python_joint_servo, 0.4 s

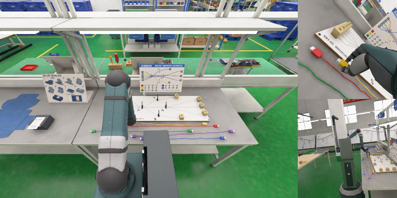R joints 92 49 129 -35 -2, 62 -444 870, -2 0 -100, 0 -100 0, 6, tips 15 32 124, 16 62 125, 7 44 64. Torso joints 756. Base. Head -92 46. Camera -63 92 1709, -2 -70 -72, -100 3 0
arm.servo_j([1.597, 0.863, 2.249, -0.616, -0.032])
arm.gripper.move(0.006)
arm.move_thumb(0.015, 0.032, 0.124)
arm.move_index(0.016, 0.062, 0.125)
arm.move_middle(0.007, 0.044, 0.064)
torso.move(0.756)
base.move(0.000, 0.000, 0.000)
head.move(-1.600, 0.798)

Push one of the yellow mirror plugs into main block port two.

arm.servo_j([1.513, 0.656, 2.354, -0.510, 0.000])
arm.gripper.move(0.000)
arm.move_thumb(0.020, 0.070, 0.106)
arm.move_index(0.022, 0.025, 0.106)
arm.move_middle(0.007, 0.045, 0.063)
head.move(-1.598, 0.798)
